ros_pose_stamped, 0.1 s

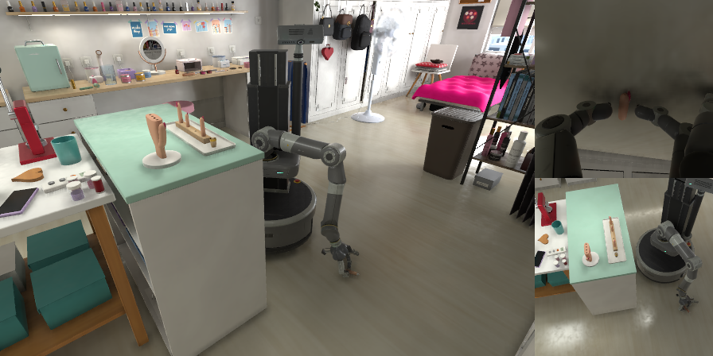R 327 490 15, 15 44 -88, -96 27 -3, 34, tips 0 -30 158, 30 126 155, 0 27 160, -30 125 157. Camera 1549 259 1238, -87 -15 -48, -16 99 -2
pose: {position: {x: 0.3267, y: 0.4900, z: 0.0152}, orientation: {x: -0.588, y: 0.773, z: 0.135, w: 0.199}}
gripper: {position: 0.0336}
thumb: {thumb_x: 0.0000, thumb_y: -0.0299, thumb_z: 0.1581}
index: {index_x: 0.0303, index_y: 0.1264, index_z: 0.1554}
middle: {middle_x: 0.0000, middle_y: 0.0270, middle_z: 0.1600}
ring: {ring_x: -0.0303, ring_y: 0.1250, ring_z: 0.1565}

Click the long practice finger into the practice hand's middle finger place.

pose: {position: {x: 0.3252, y: 0.4897, z: 0.0080}, orientation: {x: -0.588, y: 0.773, z: 0.133, w: 0.200}}
gripper: {position: 0.0334}
thumb: {thumb_x: 0.0000, thumb_y: -0.0303, thumb_z: 0.1577}
index: {index_x: 0.0303, index_y: 0.1244, index_z: 0.1562}
middle: {middle_x: 0.0000, middle_y: 0.0276, middle_z: 0.1595}
ring: {ring_x: -0.0303, ring_y: 0.1247, ring_z: 0.1559}
